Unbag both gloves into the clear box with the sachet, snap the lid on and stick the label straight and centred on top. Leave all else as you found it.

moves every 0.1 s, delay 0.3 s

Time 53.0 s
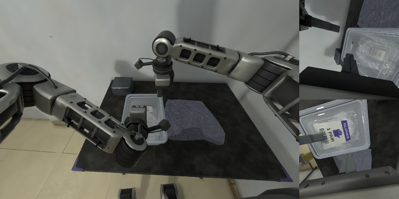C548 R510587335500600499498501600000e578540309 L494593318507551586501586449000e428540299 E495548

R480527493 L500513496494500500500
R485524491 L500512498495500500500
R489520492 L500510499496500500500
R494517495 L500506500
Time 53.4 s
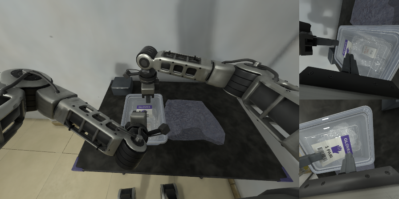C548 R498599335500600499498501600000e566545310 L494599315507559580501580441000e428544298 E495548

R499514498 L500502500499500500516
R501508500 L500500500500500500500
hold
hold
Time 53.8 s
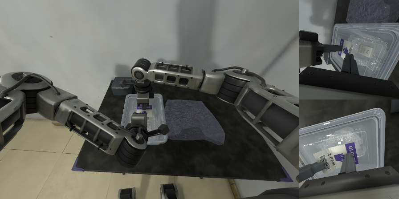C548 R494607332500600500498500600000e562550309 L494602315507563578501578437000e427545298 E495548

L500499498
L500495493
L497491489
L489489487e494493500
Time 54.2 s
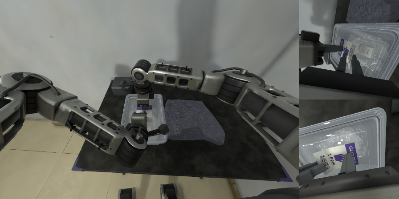C548 R494607332500600500498500600000e562551309 L494602315507563578501578437016e427545298 E495548

R501504500 L478489488e484490497
R501498501 L465493493e468486492
R501491496500500500528 L455499499
R501489475 L450503506
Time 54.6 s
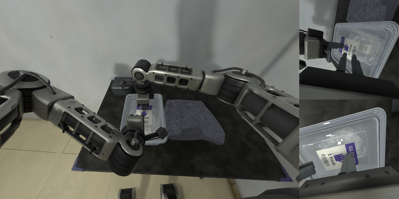C548 R494607332500600500498500600000e562551309 L491598310507563578501578437016e426544298 E495548

R501494456e512500498 L450505511500500500512e441487466
R501502466 L451504516e440494453
R500507487 L451501519500500500521e441499442
R500511498 L451497522e449499437
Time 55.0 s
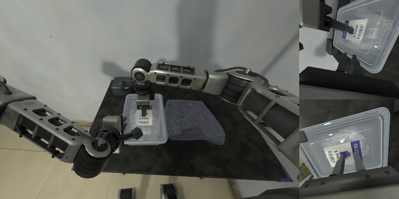C548 R495604325500600500498500600028e564550309 L472598310507563578501578437016e408538291 E495548

R500510500 L453494523500500500512
R500501500 L459493520
R500492500 L468494516
R502482500 L482496510
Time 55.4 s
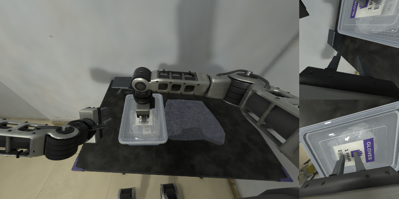C548 R495607319500600500498500600028e566552308 L452598318507563577501578437059e384536268 E495548

R507474500500500500511 L494498503
R515470499
R523468498500500500522
R530468497
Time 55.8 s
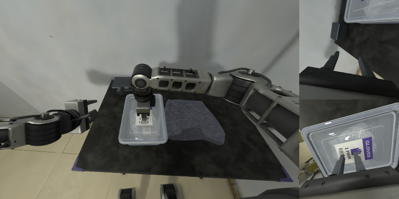C548 R495602319500600500497500600028e567550309 L440596324508563577501578437060e376532254 E495548

R534471496500500500508
R532476497
R526482497
R514490498
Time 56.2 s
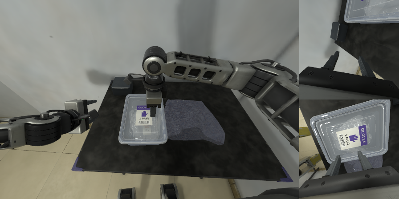C548 R506589318500600500498500600060e575545309 L440596324508563577501578437060e376532254 E495548

hold
R500500500
hold
hold
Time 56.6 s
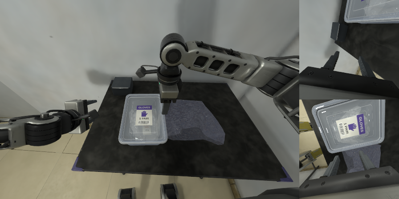C548 R515582317499600500497500600060e585541306 L440596324507563577501578437060e376532254 E495548

hold
hold
hold
hold
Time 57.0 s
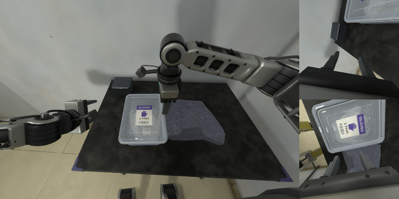C548 R515582317500600500498500600060e585541306 L440596324507563577501578437060e376532254 E495548

hold
hold
hold
hold
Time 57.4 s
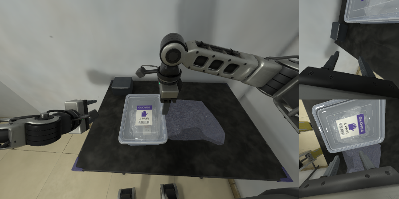C548 R515583317500600500498500600060e585541306 L440596324507563577501578437060e376532254 E495548

done
